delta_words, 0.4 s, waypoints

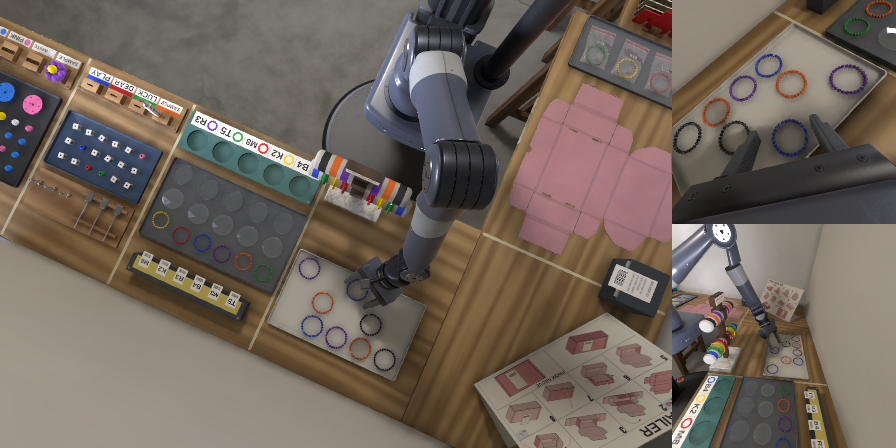R 52 1055 -108, -52 77 -37, -58 -1 81, 72. Base. Camera 1108, -1 100 7, 100 1 0

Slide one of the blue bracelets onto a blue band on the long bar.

R down 34 away 1
